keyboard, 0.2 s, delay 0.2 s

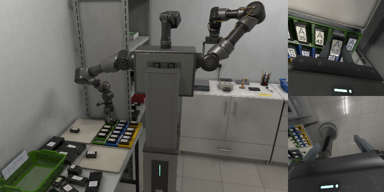R 476 341 1620, 0 100 0, 99 0 -16, 110. L -294 898 1720, 0 100 0, 20 0 98, 37. Base. Camera 1729, 0 37 93, 100 1 0

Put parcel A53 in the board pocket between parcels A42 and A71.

L> f14 x3
